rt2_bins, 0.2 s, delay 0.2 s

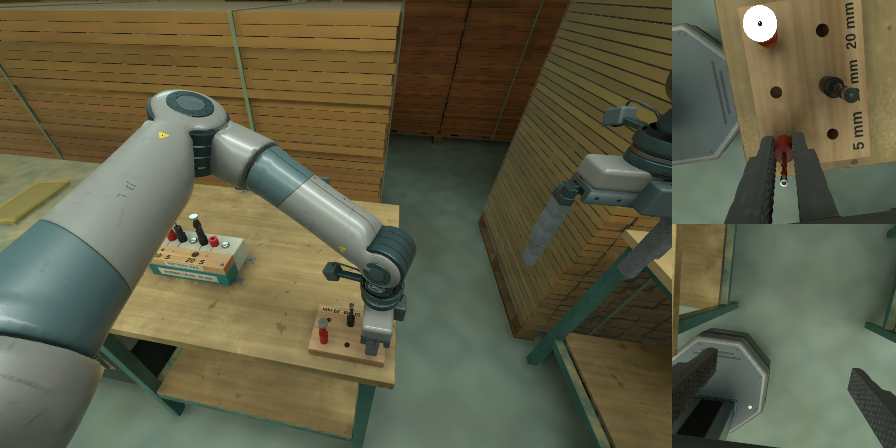R 499 -303 279, 0 0 -100, 0 -100 0, 128. L 432 -7 49, 1 0 -100, 100 0 1, 16. Base. Camera 140 13 602, 76 14 -64, 18 -98 0

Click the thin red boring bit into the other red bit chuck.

0 128 128 128 128 128 128 0 131 136 162 128 128 128 255 128 128 128
